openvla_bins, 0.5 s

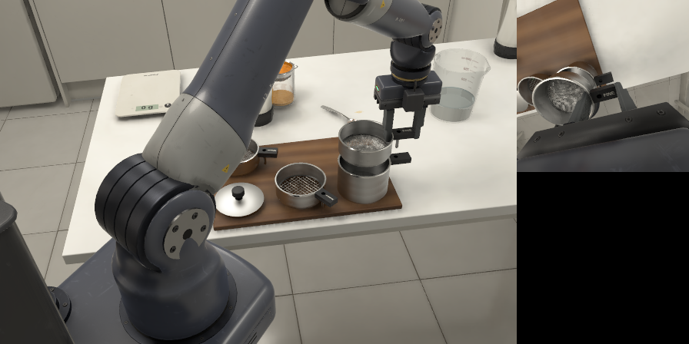R 280 -77 1041, 6 77 63, 99 -11 3, 45. Base. Camera 769, -6 -77 -64

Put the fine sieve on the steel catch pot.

129 130 130 128 128 128 82 128 128 128
